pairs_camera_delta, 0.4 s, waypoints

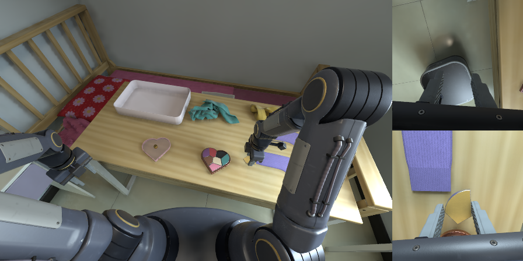R 253 133 760, 0 61 80, -13 79 -60, 42. L -408 172 606, 0 61 80, 49 -70 53, 43. Base. Camera 748, 0 -60 -80

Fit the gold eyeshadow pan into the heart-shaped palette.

R: position x=-95 y=-27 z=+26 rotation rx=+0.3 ry=-20.4 rz=-26.6 grip=-2 | L: position x=+0 y=+0 z=+0
